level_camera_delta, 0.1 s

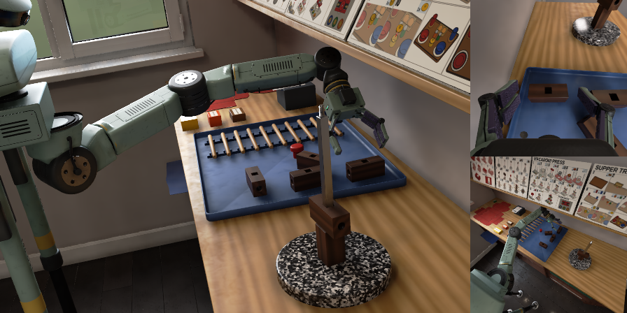R 234 488 1109, 16 64 -75, -98 0 -21, 101. Base. Camera 564, -5 39 92, 99 13 0

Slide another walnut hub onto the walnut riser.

R501506498500500500500 B500500500
